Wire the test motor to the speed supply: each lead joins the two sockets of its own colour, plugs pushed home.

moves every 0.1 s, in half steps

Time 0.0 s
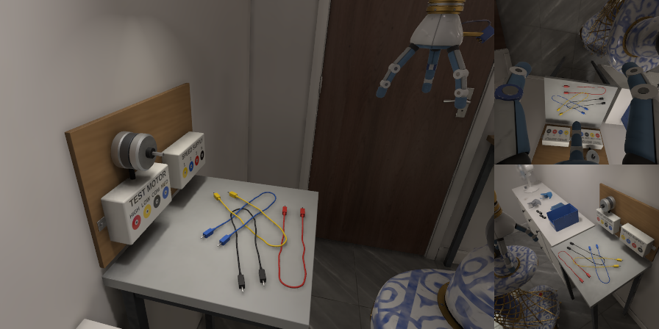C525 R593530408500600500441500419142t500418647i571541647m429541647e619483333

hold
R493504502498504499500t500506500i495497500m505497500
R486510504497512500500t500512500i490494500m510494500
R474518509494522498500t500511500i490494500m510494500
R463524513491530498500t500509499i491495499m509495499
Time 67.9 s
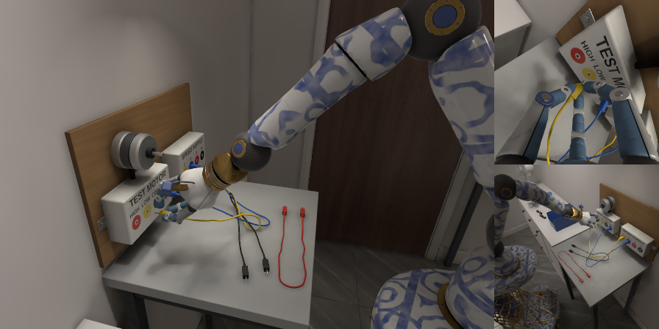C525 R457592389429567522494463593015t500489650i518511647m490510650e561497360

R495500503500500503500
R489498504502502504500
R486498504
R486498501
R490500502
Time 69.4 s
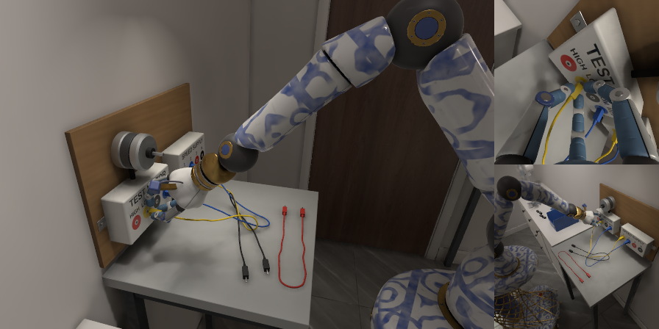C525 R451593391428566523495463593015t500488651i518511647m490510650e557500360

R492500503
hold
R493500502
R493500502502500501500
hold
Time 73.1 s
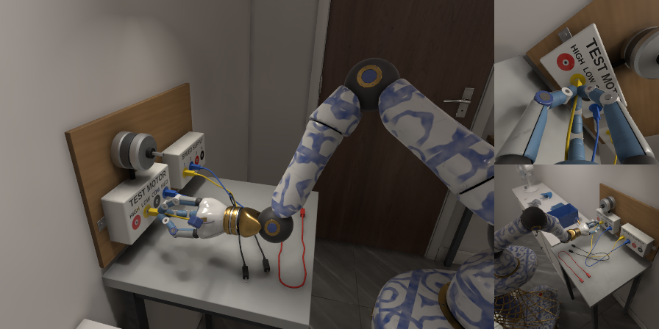C525 R454596391404508525518450585001t500493647i506505646m489505646e557524392

R468500507
R461500508500500500500i481488487
R454500510
R448502511
R447502512
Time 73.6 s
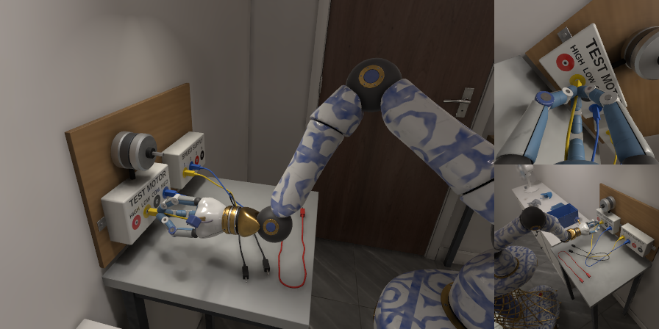C525 R454595391404509526518450585001t500494647i506505646m489505646e556524391

R453502512
R490506502500500500500 B500500500
hold
hold
hold
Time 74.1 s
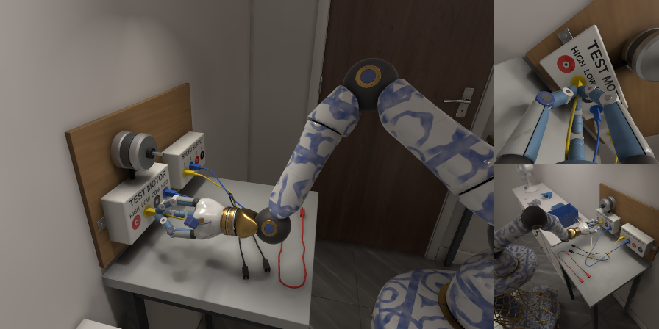C525 R453596391404509526519450585001t500494647i506505647m490506647e556524391

hold
R489504504
R492504503
hold
R496502502
hold
R497500500
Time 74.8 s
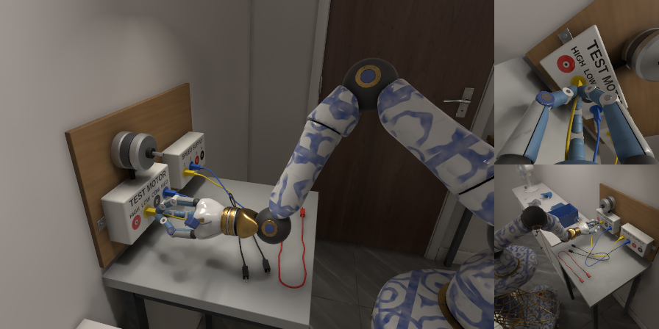C525 R453596391404509526519450585001t500494647i506505647m490506647e556524391

hold
R499500502
hold
hold
hold
R500500500
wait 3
Rt500517490m522488486
Rt500513491i485490488m519490488
Rt500501496i496496495m508496494
Rt500489499i508503499m496502499
Rt500487500i512506500m493505500
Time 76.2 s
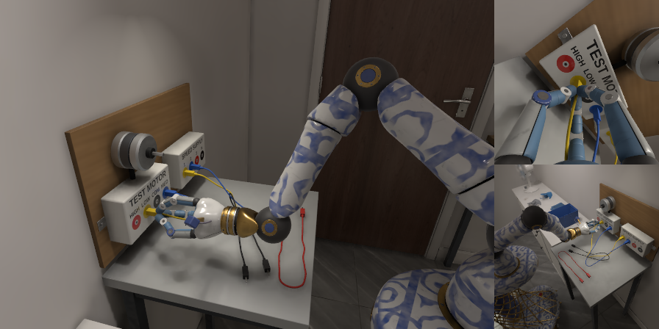C525 R453596391404509526518450585004t500490646i508504645m489505646e557523391

Rt500487501i512507501m491506501
Rt500494501i507504502m494504501
Ri502502501m498501500
hold
Rt500501500
hold
R507498498498500496500i500499500
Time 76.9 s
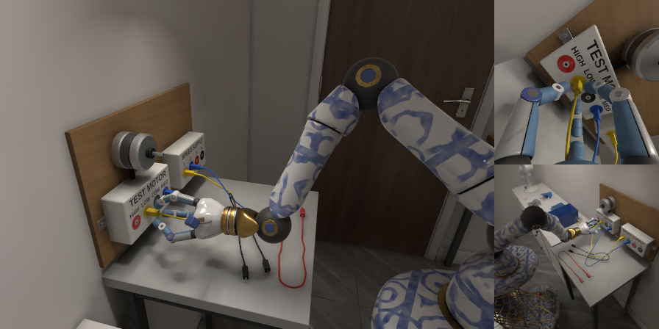C525 R453596391404509526518450585026t500479647i518511647m482510647e557523391

R517496496496500489500
R531490492496500480500
R540488490492500472500
R543486490490500465500
R540486490490500460500
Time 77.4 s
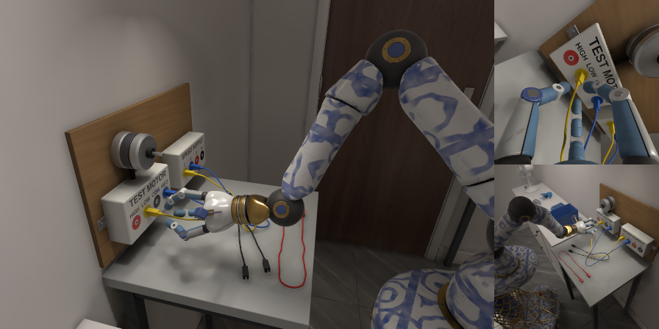C525 R460594389407525525510452587025t500480647i518510647m482510647e564510384

R533484492490500457500
R528480492490500457500
R524478494489498458500
R524478497489492458500
R524484500490486460500
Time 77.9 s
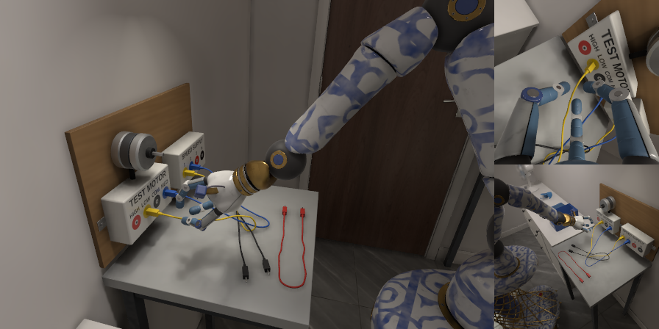C525 R469590387424562519490460591025t500480647i518510647m482510647e574494368

R524490503493480462500
R529498504495474466500
R533502508497468473500
R535506509499462483500
R533508508499458492500
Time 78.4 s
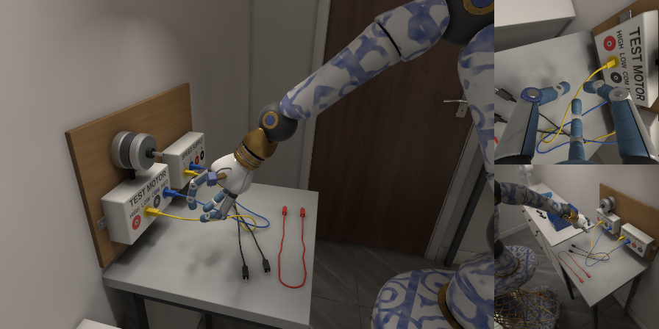C525 R478590388441580500459469586025t500480647i518510647m482510647e579493370

R532510506498456496500
R530508508499456502500
R529508509499456502500
R527508508499456502500
R526510507497456503500
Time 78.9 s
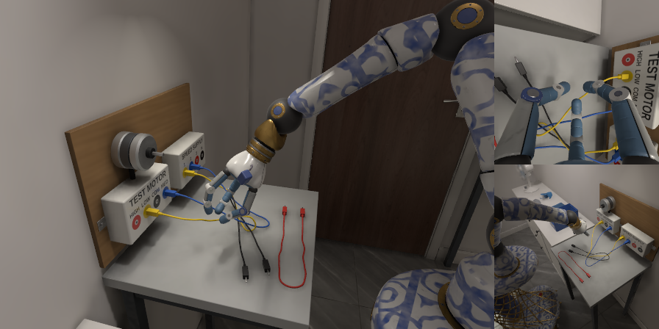C525 R485592389445581480431470566025t500480647i518510647m482510647e588501386

R525510508496458505500
R525508508496458505500
R525508508496458505500
R524508505496458505500
R524510505496456505500
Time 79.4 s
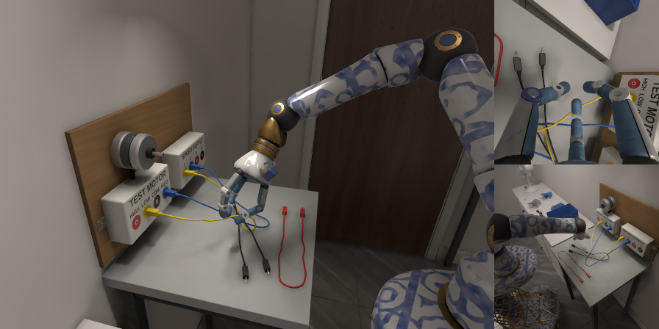C525 R493595390456578456411468533025t500480647i518510647m482510647e592512399

R524510505496456505500
R523510507495458503500
R523510507495458503500
R524510505496458502500
R524512505496458502500
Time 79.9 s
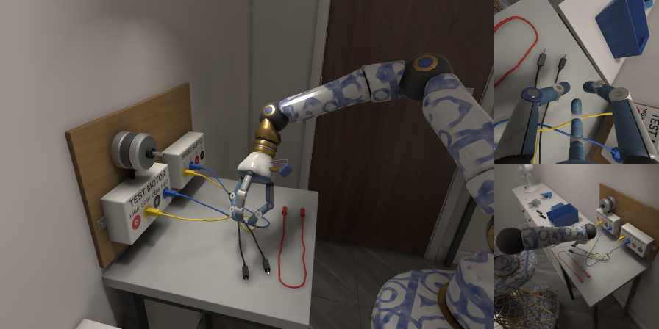C525 R500597392474575439406466499025t500480647i518510647m482510647e589523407

R526514504493456502500
R524518503493456502500
R523522501494458500500
R521526497494460500500
R520530496493462499500
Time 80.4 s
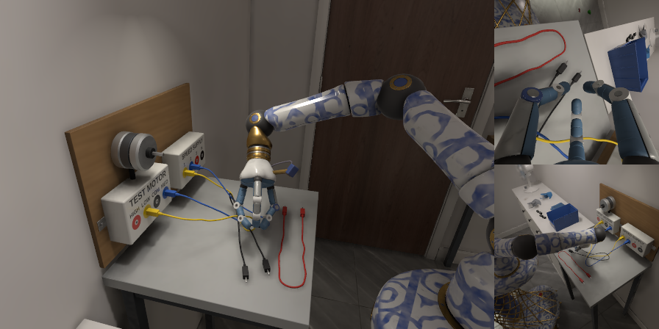C525 R507602392498571429414463466025t500480647i518510647m482510647e581534410

R515532495493466499500
R512534492494472500500
R509532489494478500500
R505528491497486500500
R501520493498492499500
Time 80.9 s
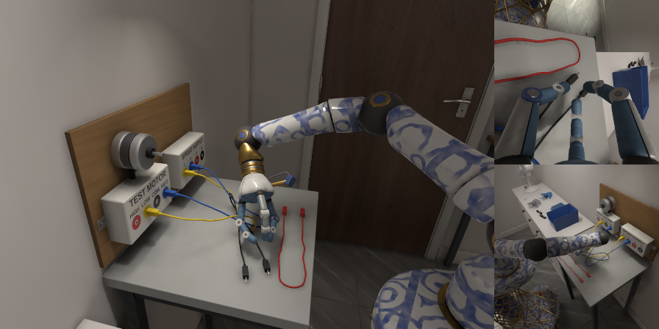C525 R511610390515567427424461449025t500480647i518510647m482510647e574543411

hold
hold
hold
hold
R501500498
R504502490500502500500
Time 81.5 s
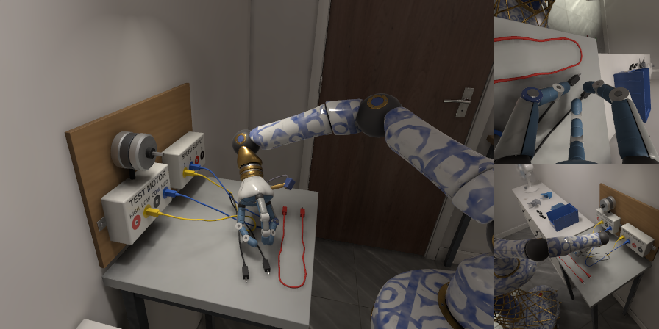C525 R511612389516567427424461448025t500480647i518510647m482510647e573544411

R506506481500506500500
R509512468502508501500
R510518464502508501500
R508526470500506500500
R506530481500504500500
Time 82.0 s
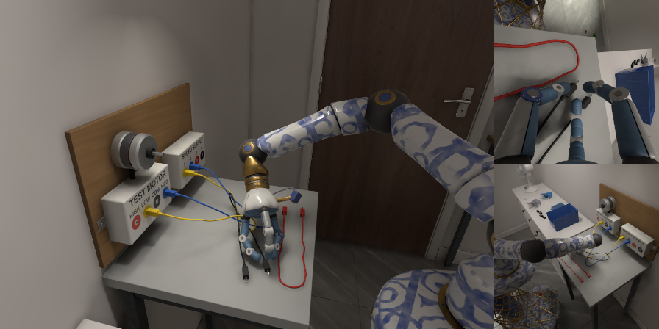C525 R513616382512567427421461452025t500480647i518510647m482510647e577542412

R504524490
R501516496
R501510498500502500500
hold
Rt500497501
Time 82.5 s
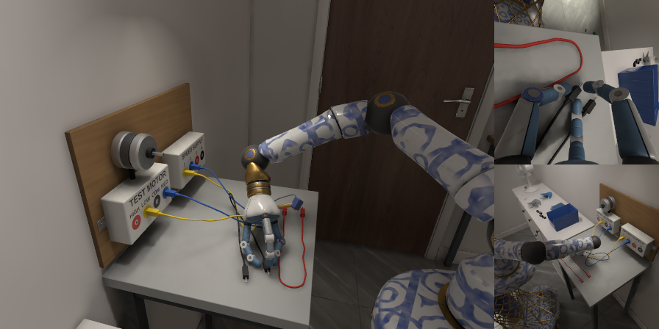C525 R513619381511567426421461453023t500482646i518510647m482511646e578543412

R497502500
Rt500496501
R500502500t500496501
Rt500495501
Rt500495502
Rt500498502m510494501
Rt500514502m511494500
